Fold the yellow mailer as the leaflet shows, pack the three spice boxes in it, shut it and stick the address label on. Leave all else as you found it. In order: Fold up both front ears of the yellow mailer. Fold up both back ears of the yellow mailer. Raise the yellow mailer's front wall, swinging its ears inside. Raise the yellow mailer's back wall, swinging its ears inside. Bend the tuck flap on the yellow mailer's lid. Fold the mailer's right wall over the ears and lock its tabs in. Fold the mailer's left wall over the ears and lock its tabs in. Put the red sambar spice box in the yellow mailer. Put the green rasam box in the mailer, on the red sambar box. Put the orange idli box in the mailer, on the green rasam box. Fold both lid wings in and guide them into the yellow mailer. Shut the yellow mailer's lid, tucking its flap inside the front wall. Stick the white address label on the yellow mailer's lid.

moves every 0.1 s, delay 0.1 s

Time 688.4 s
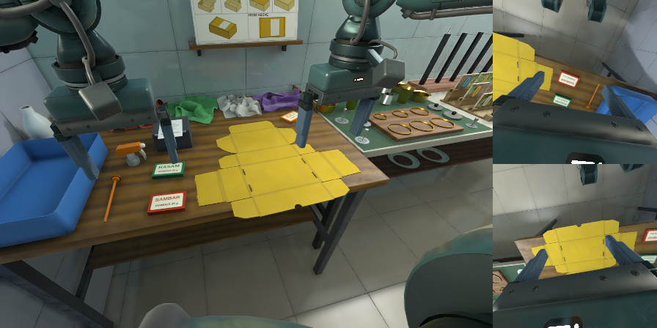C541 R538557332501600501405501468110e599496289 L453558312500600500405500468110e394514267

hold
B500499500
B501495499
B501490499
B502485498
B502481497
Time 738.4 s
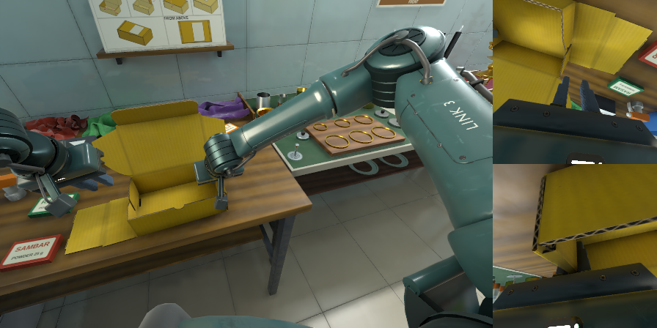C541 R477607357481582554406500466009e552524325 L417586329501588548406518470018e374525244

L468508495495503482500
L468508495495503482500
L467508494494503483500
L468509494494503483500
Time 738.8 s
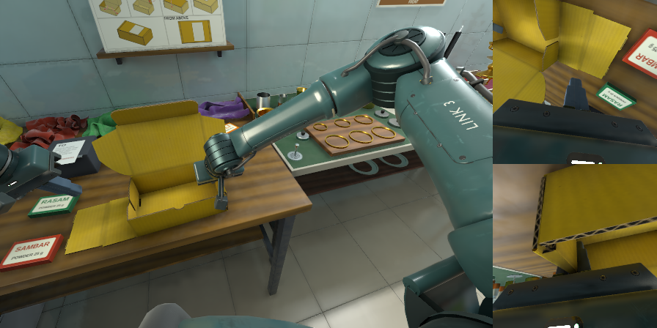C541 R477607357481582554406500466009e552524325 L403589327526588541413539472000e368533233

L468512494495503483500
L470517494496503485500
L478522495498502491500
L489524496499501497500
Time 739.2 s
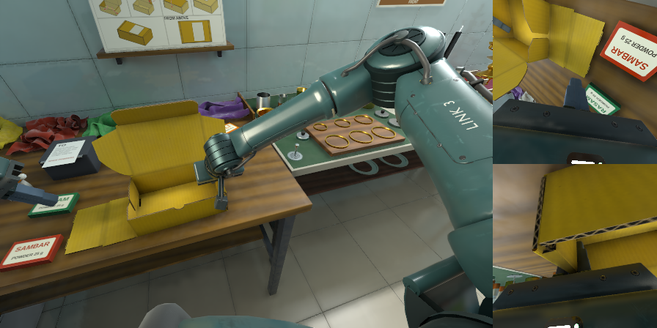C541 R477607357481582554406500466009e552524325 L389595324547581533423557472000e367540231

L496516498e501504502
L499507500e501499501
L500501500e501498501
L500500500
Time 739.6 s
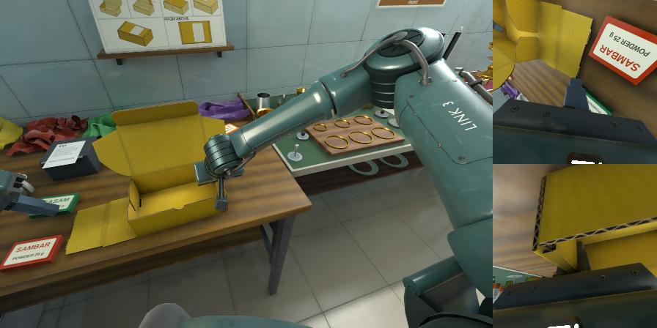C541 R477607357481582554406500466009e552525325 L388601323549581533423557472000e367543232

hold
hold
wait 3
L501499499
hold
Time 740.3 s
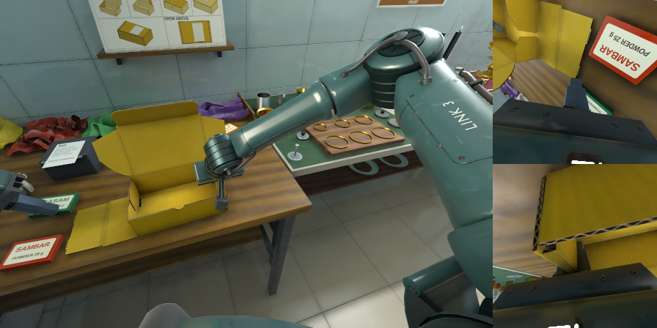C541 R477607357481582554406500466009e552524325 L388601323548581533423557472000e367543232

hold
hold
R501500500498500506500 L501505502
R502499500496500512500 L504510503
R502499501494500515500 L512514505
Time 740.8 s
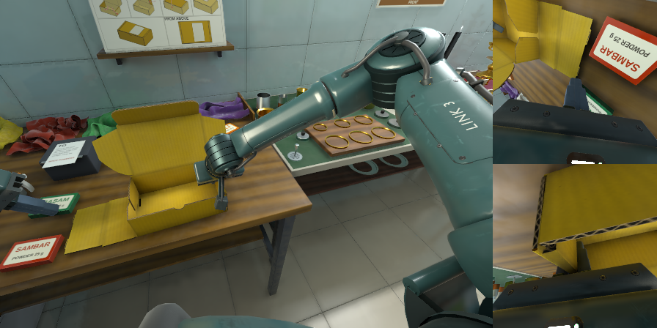C541 R477607357478582554406497466009e554525325 L388601323548581533423557472000e367543232

R502499501494500514500 L520515507
R502500500496500511500 L527514509
R501500500498500506500 L530510509
R500500500500500501500 L528497508
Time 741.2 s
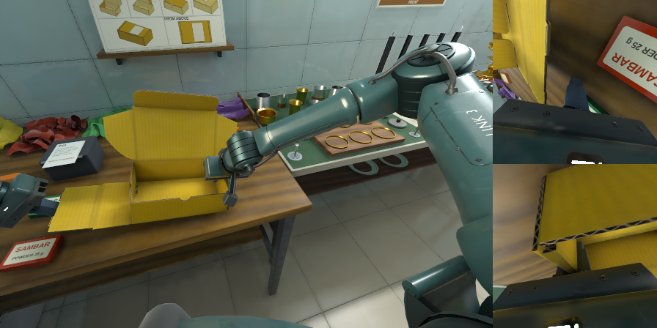C541 R478607357463580548408477467009e565529325 L395607326548581532423557472000e368545236

R499499500501500497500 L523486508e502491509
R499500500502500494500 L521483508e504489509
R498500500503499491500 L520489507
R496500499504499490500 L514498505
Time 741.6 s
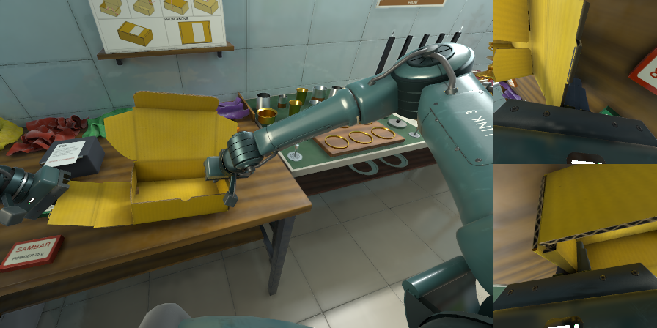C541 R478607358466580549408481467009e563528325 L406604330548581533423557472000e369542239

R496499498505500489500 L509503503500500500513
R497500498504500489500e477491500 L508502502
R498500499503499491500 L509497503501500500527
L506490504505497502500
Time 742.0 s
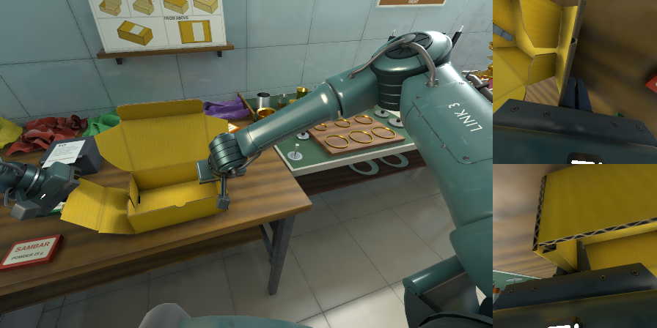C541 R477607357479582554406497467009e554525325 L411603331549581532423557472008e370542242

L501484503509494503524
L499480501511492503500
L502479501511491502520
L509481504512491501500
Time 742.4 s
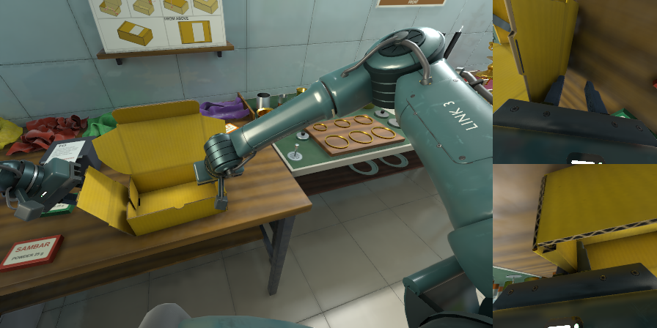C541 R477607357480582554406500466009e553524325 L412598332543579544423557472041e369539237

L516485506512492500510
L521491507512492501500
L523496507510492502500e504490509
L524500507508494503500e505494514
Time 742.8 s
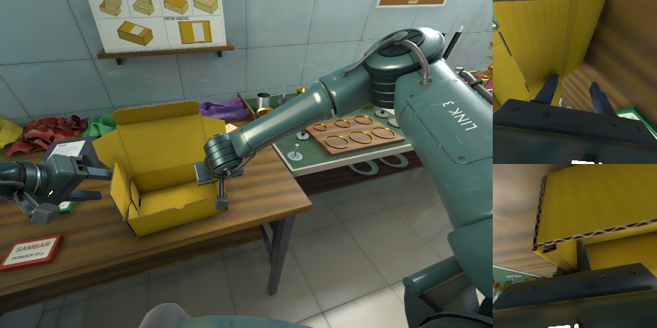C541 R477607357481582554406501466009e552524325 L417592335534570562425560473060e368536234

L524503507505496504500e506502518
L522505507501498507500e507501521
L517506506497499511497e512495527
L513506505495500515500
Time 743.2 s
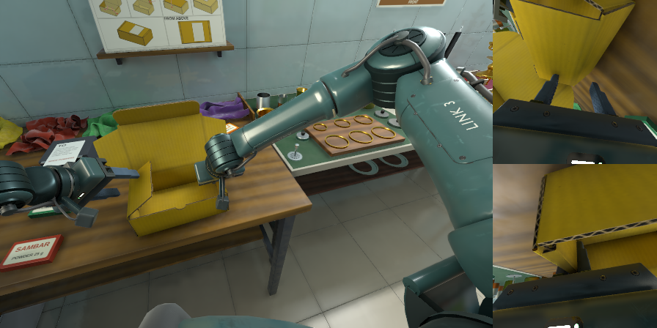C541 R477607357481582554406501466009e553524325 L426592338525567570423557472059e370535241

L508509503494500517493
L503510503493500518500
L500510503493500519490
L498512502493500519500
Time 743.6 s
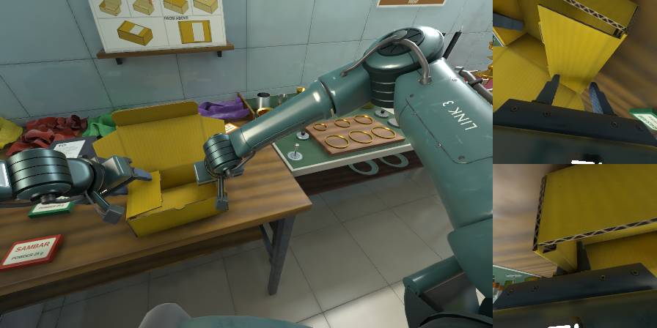C541 R477607357482582554406501466009e552524325 L431595339508576564412536469053e377530252

L498517500492499519496
L496519499492499519500
L495521498492500519496
R500499500501500500500 L492521498493500519500e523498523
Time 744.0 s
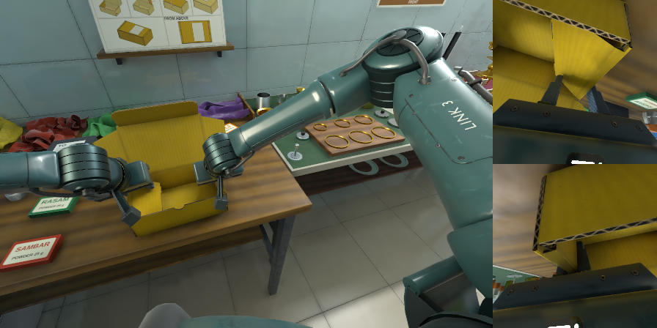C541 R477607357482582554406501466009e552524325 L430600339486581556406507466046e385527263

L491519497494500517500e522498520
L493512498496500511500e513501512
Le506500505
L498502499499499501500
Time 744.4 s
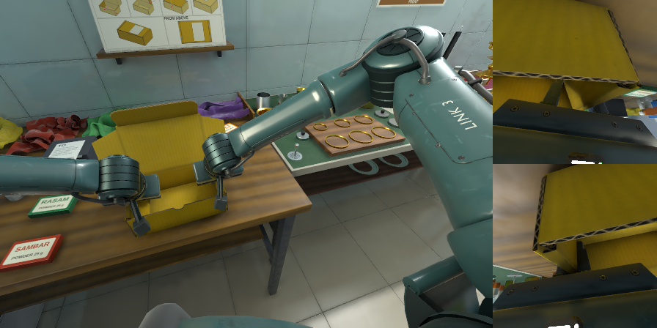C541 R477607357482582554406502466009e551524325 L428607339468580550407484467042e393526271

hold
L498501499499500500486
L495500499
L492498498500500500473
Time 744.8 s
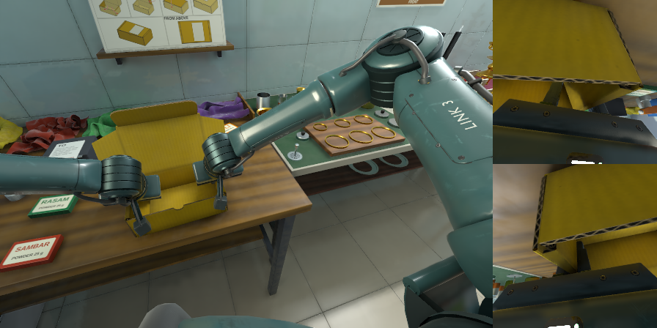C541 R477607357482582554406501466009e552524325 L428607338468581550407483467039e394526271

L491497497500499500500
L493496498500499499500
L496497499
L497499499499499500500
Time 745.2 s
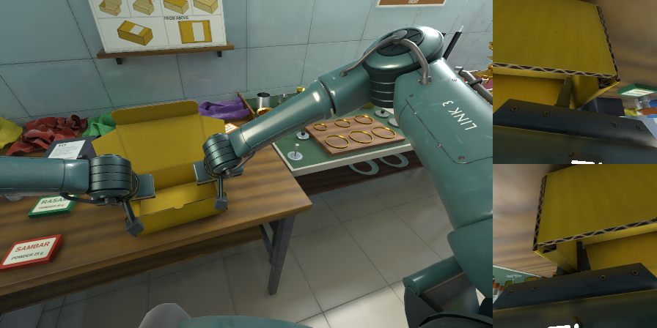C541 R476607357481582554406501466009e552524325 L425605338470581551407486467014e391525268

L497499499
hold
L498504500500499501500
L498509500500499500500
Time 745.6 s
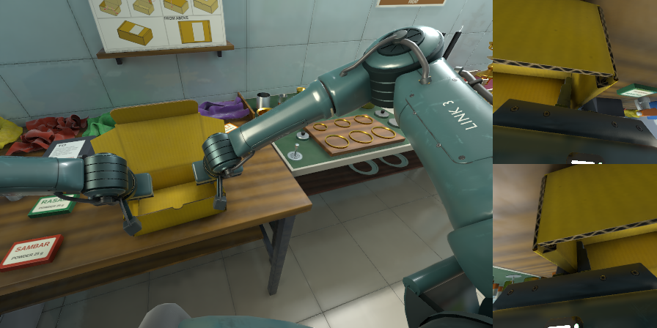C541 R476607357481582554406500466009e552524325 L425605338471581551406488467013e390525267

R502501501 L498512500
L497512500499499500500
L497512500
L497512500499499501510
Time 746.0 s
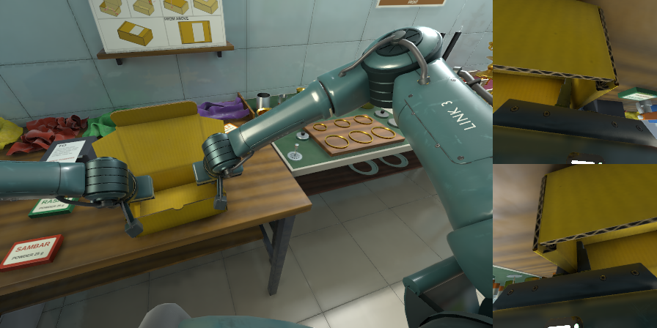C541 R476607357482582554406501466009e551524326 L425607338473581552406490467014e389527268

L497513500
R500500501501500500515 L497513500
L498511501
L498513501
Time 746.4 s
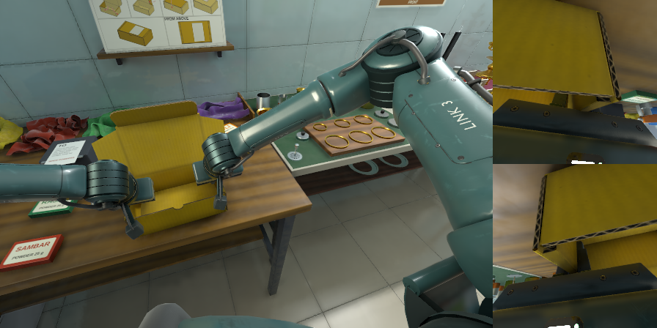C541 R476607357482582554406501466009e551524326 L425608338473582551406490466024e389528268

hold
R500501501 L497513501501500500500
hold
hold
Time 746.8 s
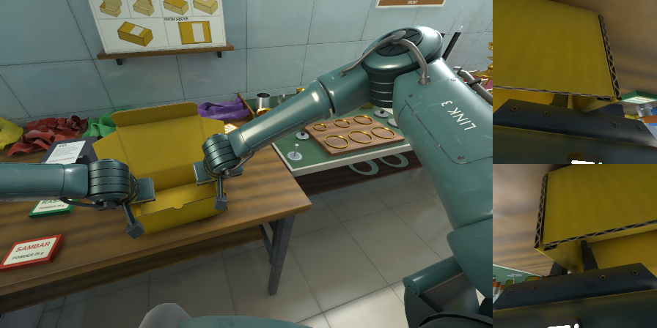C541 R477607357482582555406502466024e551524326 L425609338473582550406490466024e389528268

hold
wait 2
R499501501
R498502502
hold
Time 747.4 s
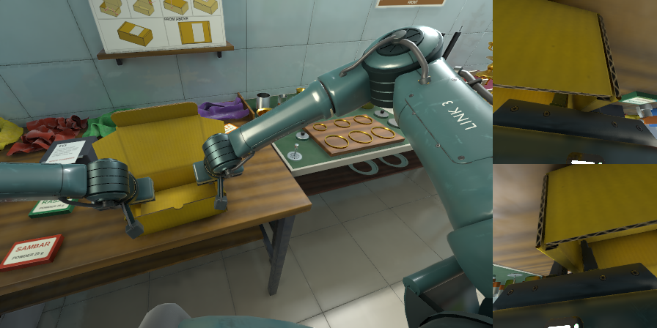C541 R477607357482582555406502466024e551524326 L425609338474583550406490467024e389528268

hold
hold
R500490499499500500500 L498499500501500500500
R501476497497500499500 L499485498500500498500
R502460495495500499500 L501464497500500497500
